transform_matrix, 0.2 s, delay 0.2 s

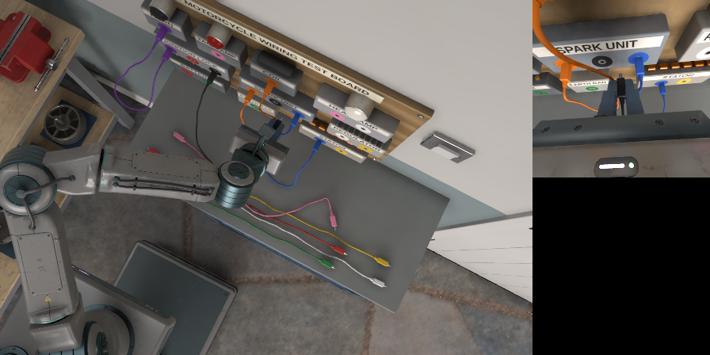R 661 -149 238, 75 -3 -66, -3 -100 1, 11. Base. Camera 398 -256 1335, 14 7 -99, 45 -89 0
matrix: 0.657 -0.028 0.753 0.661 -0.010 -1.000 -0.028 -0.149 0.754 0.011 -0.657 0.238; gripper: 0.011
base: 0.000 0.000 0.000

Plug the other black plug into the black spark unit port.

matrix: 0.658 -0.028 0.753 0.666 -0.010 -1.000 -0.029 -0.127 0.753 0.011 -0.658 0.238; gripper: 0.000
